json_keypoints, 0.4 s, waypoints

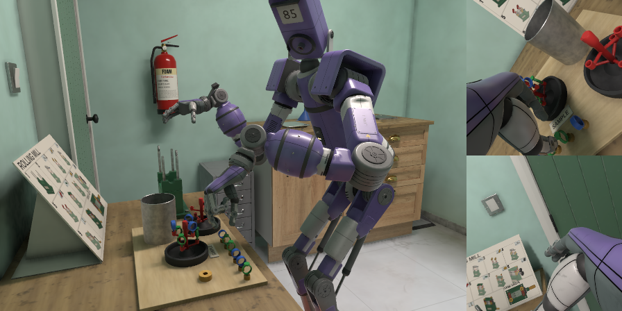R 527 -214 1079, 47 74 -49, 88 -45 16, 96, tips 15 -12 123, 21 106 124, 4 106 125, -13 107 122. L 509 342 877, 0 36 -93, -100 1 1, 15, tips 15 -26 125, 15 -68 126, 6 -43 74, -10 -40 66. Base. Camera 707 1115 1224, -28 -94 -22, -96 29 -3
{"right": {"points": [471.3, -302.6, 1137.8, 476.6, -188.1, 1069.8, 578.4, -240.4, 1088.4], "thumb": [15.0, -12.0, 123.1], "index": [21.1, 105.7, 124.2], "middle": [4.0, 106.4, 125.3], "ring": [-12.5, 106.7, 121.6]}, "left": {"points": [509.8, 299.4, 989.0, 492.1, 342.1, 876.9, 526.7, 341.9, 876.7], "thumb": [14.7, -25.8, 124.7], "index": [15.4, -67.7, 125.6], "middle": [5.9, -43.1, 74.3], "ring": [-9.9, -39.9, 65.5]}, "base": [0.0, 0.0, 0.000]}

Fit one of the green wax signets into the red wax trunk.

{"right": {"points": [472.4, -303.5, 1139.4, 476.7, -189.1, 1071.2, 578.8, -241.4, 1088.5], "thumb": [14.9, -12.0, 123.1], "ring": [-12.6, 106.7, 121.6]}, "left": {"points": [508.6, 301.9, 983.0, 491.1, 344.6, 870.9, 525.1, 344.4, 870.7], "thumb": [14.7, -29.2, 124.7], "index": [15.3, -64.7, 125.6], "middle": [5.8, -43.2, 74.5], "ring": [-9.9, -39.9, 65.7]}, "base": [0.0, 0.3, 0.000]}
